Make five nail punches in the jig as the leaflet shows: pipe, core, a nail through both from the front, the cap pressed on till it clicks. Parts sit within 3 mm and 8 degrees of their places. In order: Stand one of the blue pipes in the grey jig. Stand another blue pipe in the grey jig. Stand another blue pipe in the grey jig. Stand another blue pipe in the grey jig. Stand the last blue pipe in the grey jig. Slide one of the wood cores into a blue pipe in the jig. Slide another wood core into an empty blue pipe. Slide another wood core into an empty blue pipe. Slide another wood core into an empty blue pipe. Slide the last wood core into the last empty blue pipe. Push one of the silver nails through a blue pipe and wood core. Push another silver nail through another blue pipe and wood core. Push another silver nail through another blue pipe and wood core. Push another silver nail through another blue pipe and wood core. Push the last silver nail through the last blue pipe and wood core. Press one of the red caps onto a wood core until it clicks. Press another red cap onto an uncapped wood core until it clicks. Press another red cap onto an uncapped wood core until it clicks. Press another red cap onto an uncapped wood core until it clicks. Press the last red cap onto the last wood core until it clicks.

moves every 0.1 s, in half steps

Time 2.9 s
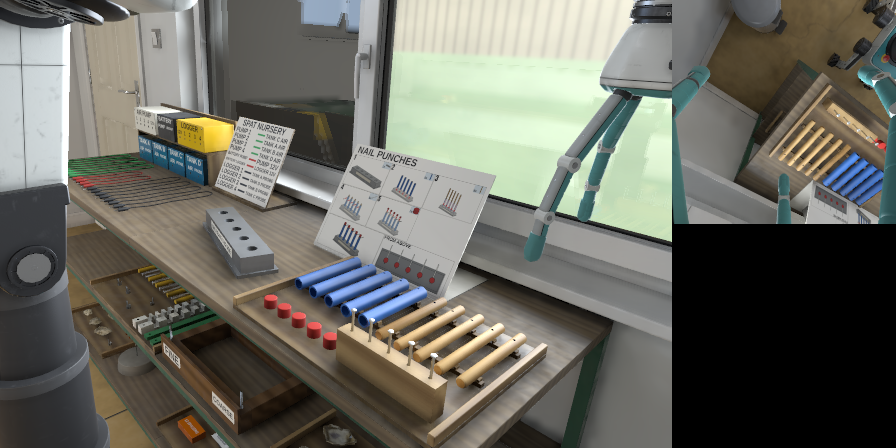C519 R571535368500600500424500565175t500404700i583548700m417548700e524470289

R496496499
R494496506t500506500i495497500m505497500
R491496517t500512500i490494500m510494500
R490498522t500512500i490494500m510494500
Rt500511500i491495500m509495500
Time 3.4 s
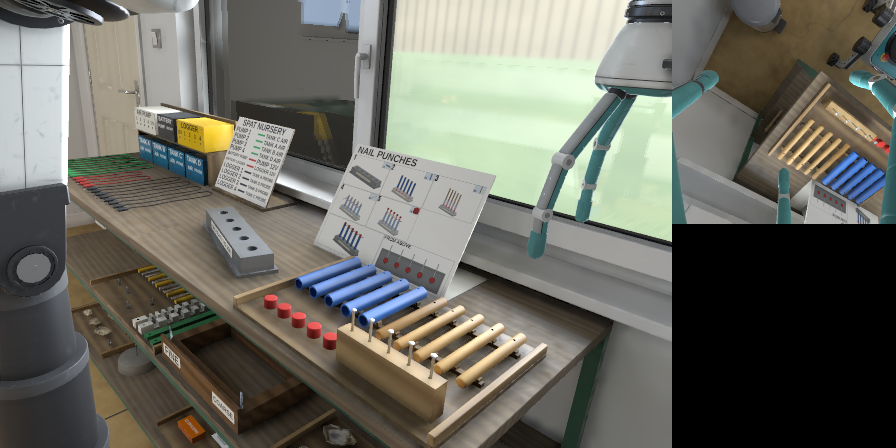C519 R570535370500600500424500565157t500415700i574542700m426542700e525471290

Rt500511500i490495500m510495500
Rt500511500i491495500m509495500
Rt500511500i491495500m509495500
Rt500511500i491494500m509494500
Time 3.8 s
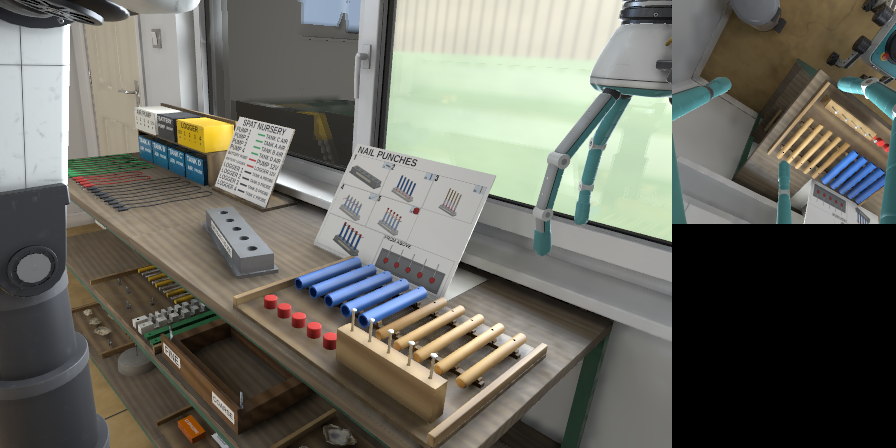C519 R570535371500600500424500565131t500429700i562536700m438536700e526471290

Rt500511500i491494500m509494500
Rt500511500i490494500m510494500
R496494499t500511500i490495500m510495500
R494494500t500511500i490495500m510495500
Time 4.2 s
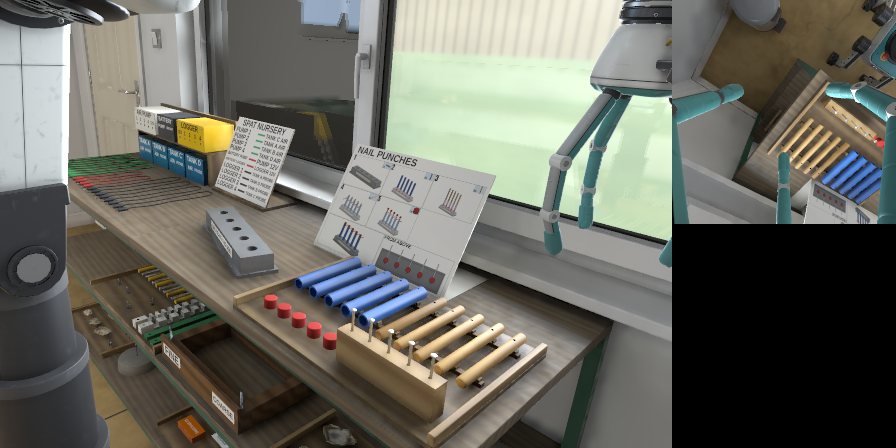C519 R570535371500600500424500565101t500444700i550529700m450529700e526471290

Rt500512500i490494500m510494500
Rt500512500i490494500m510494500
R496496501t500512500i490494500m510494500
Rt500512500i490494500m510494500
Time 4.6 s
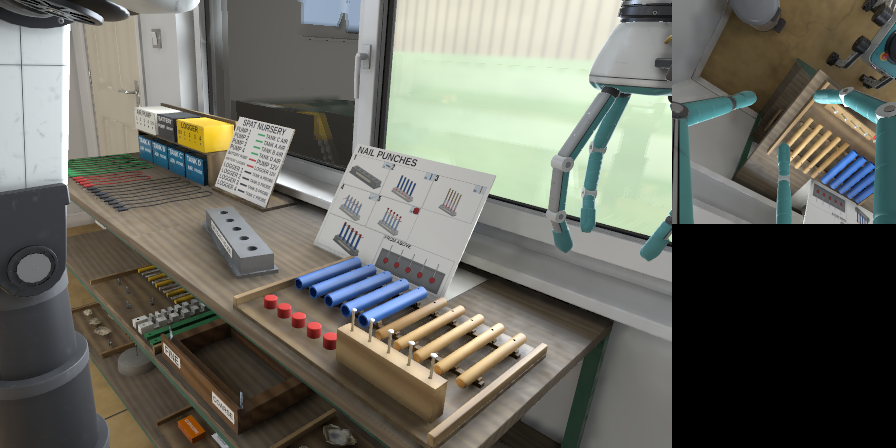C519 R569534371500600500424500565072t500460700i537522700m463522700e526471290

Rt500505500i489494500m511494500
Rt500506500i495497500m505497500
Ri495497500m505497500 B500504500
Rt500510498i490494497m510494497 B500512500
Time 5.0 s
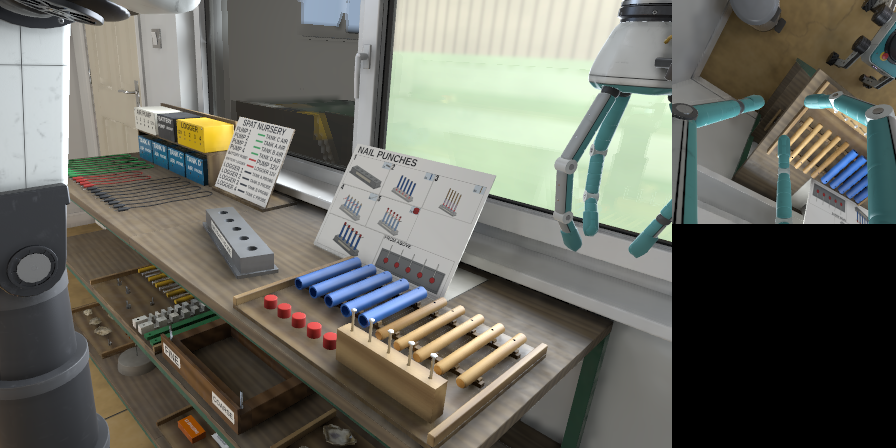C519 R569535371500600500424500565052t500469700i528516700m472516700e525471291

Rt500501500i498499500m502499500 B500522501
Rt500499500 B501531501
Ri504502501m496502501 B501540501
B501547501
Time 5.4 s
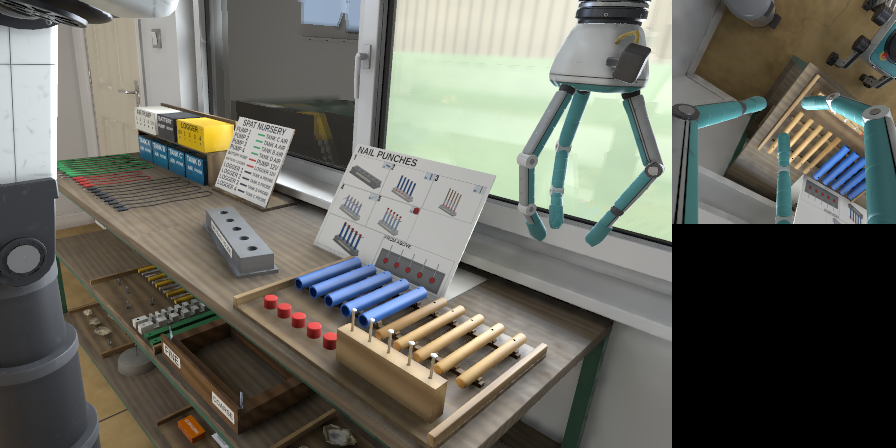C519 R561535379500600500424500565047t500470699i526515700m474515700e517471300

B500553501
B501558501
B501563501
B501567502
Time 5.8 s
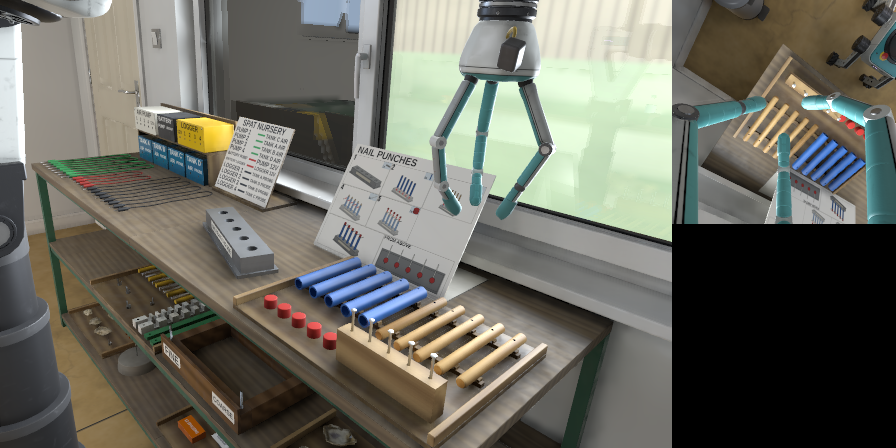C519 R541534397500600500424500565047t500470699i526515699m474515699e499471316

B500570502
B501571502
B501570502
B501568501
